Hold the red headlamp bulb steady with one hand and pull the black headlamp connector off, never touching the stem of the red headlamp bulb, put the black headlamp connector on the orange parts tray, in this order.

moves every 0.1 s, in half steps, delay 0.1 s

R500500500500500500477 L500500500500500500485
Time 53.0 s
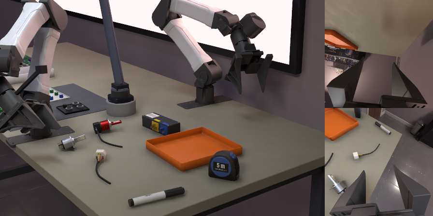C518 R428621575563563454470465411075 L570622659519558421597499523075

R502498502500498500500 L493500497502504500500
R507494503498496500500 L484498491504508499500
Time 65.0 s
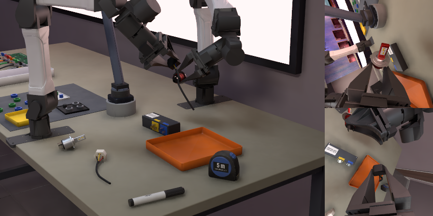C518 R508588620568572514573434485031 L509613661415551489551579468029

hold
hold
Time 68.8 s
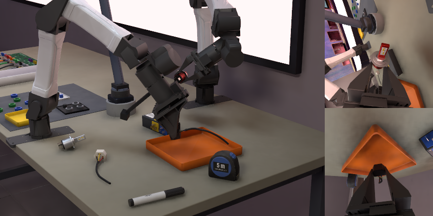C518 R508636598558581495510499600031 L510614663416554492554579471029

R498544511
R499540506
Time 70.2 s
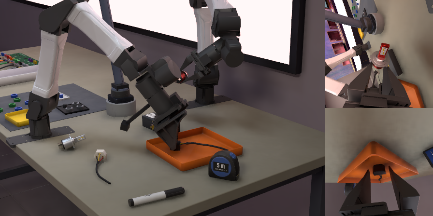C518 R508645600558581495509500600050 L510614663416554492554579471029

R493476504 L474504491494510489500
R490454502500502500500 L454506485487518486500
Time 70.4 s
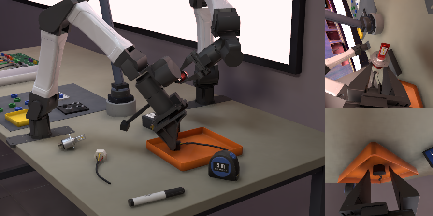C518 R507645599558582495509499600050 L509614663417556493555578471029

R485436495500506498500 L440508480484522483500
R474430485499510496500 L434512477484524481500
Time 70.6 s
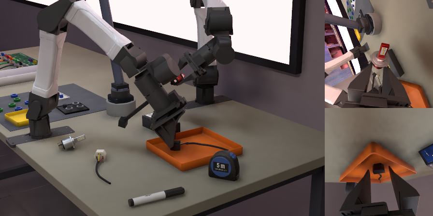C518 R506642600557582495510499599050 L505615662420559495557574464029

R460432474500516498500 L430514478483526479500
R450436468500522500500 L428516479483526479500
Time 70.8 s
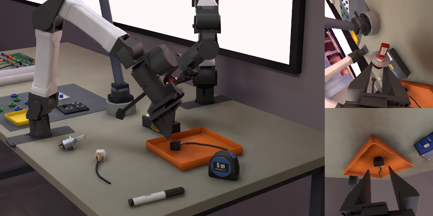C518 R504635599557582493513499599050 L498616659424564498558568456029

R441444464500524500500 L429518476481526479500
R432456461500522500500 L431520476481526479500
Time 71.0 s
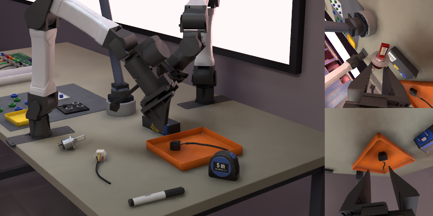C518 R499629595557582489520499598050 L491618657429570500559560446029

R423468457500522500500 L429520476481528479500
R417482456500524500500 L427520477481528479500
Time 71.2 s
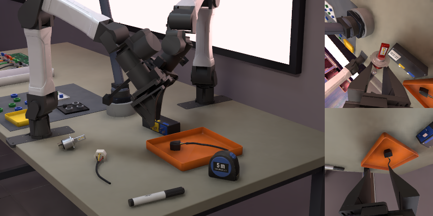C518 R493624592556581485527499596050 L485620655434575502558552438029

R415492455500524500500 L429520476481526479500
R413496455500522500500 L429522476481526479500
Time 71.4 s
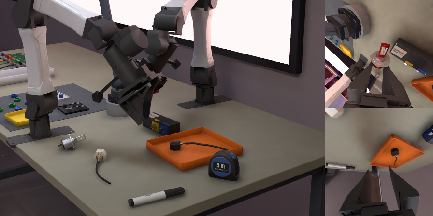C518 R485622587555581480535499594050 L478623652440580503555544429029

R419494458500520500500 L429526474481528479500
R436494467500516500500 L429526472481528479500
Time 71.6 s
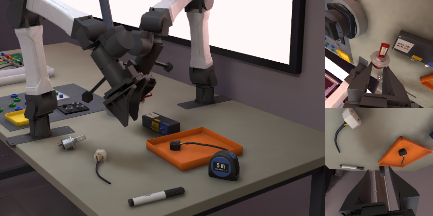C518 R477622582553581475542500591050 L471625650446584503551535422029

R459496480 L431528474483526479500
R480500492502504502500 L432530478483526479500
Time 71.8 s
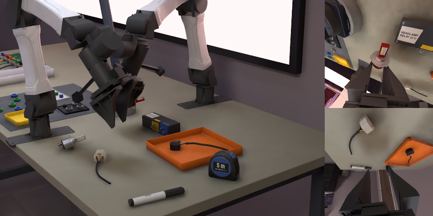C518 R470621578552581472548500588050 L465628647453588502546526415029

L434532479483526479500
L436534479484526481500
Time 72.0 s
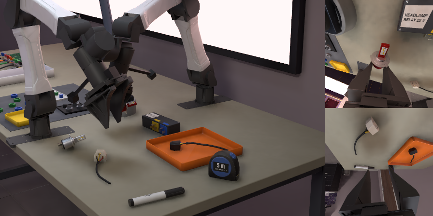C518 R468621577551581471549500587050 L458630644459591501540518410029

R500498502 L449536480486520485500
L465536487489514488500
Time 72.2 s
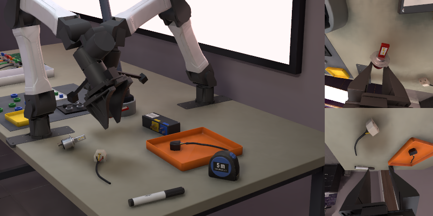C518 R467621577550582472549500587050 L452634642465594498533511406029

L482532494
L491524496
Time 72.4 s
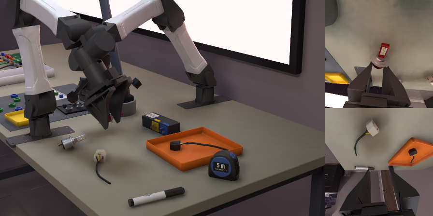C518 R467621577550582472549500587050 L448637641469595496528506404029

L495516495
L496512499
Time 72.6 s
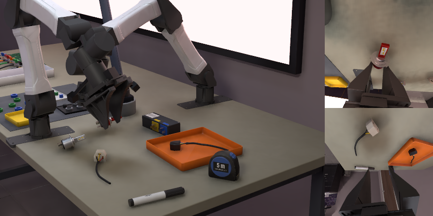C518 R467621577550582472549500587050 L447639640470595496528505404029

L498512500
L502514500
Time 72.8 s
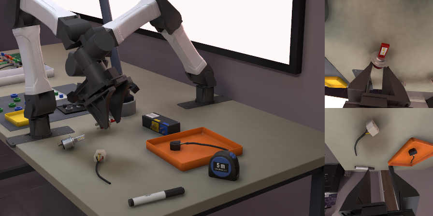C518 R467621577550582472549500587050 L447641640470595496527505404029

L500512502500502498500
hold
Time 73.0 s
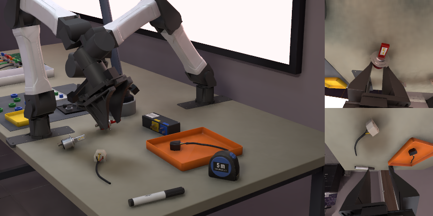C518 R467621577550582472549500587050 L447642640470595496527505404029

hold
hold
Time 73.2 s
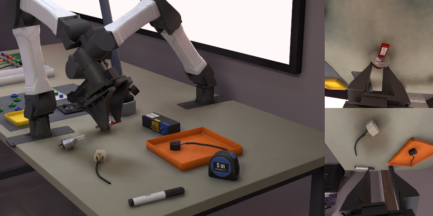C518 R467621577550582472549500587050 L447642640470595496527504404029

L500502500500500500526
hold
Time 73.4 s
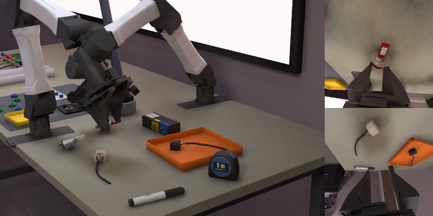C518 R467621577550582472549500587050 L447642640470595496527504404029

hold
hold
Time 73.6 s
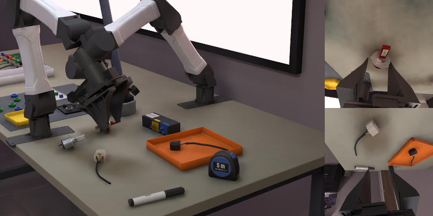C518 R467621577550582472549500587050 L447642640470595496527505404055

L502498500
L502488500
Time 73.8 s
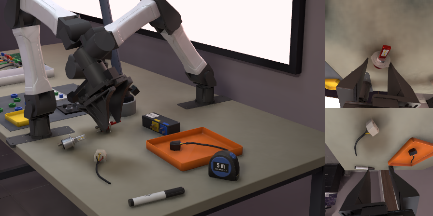C518 R467621577550582472549500587050 L447642640470595496527504404055

L500472502
L500454500
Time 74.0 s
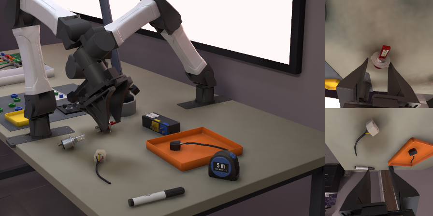C518 R467621577550582472549500587050 L447641640471596496527505404055

L502440500495502505500
L503432503492502510500
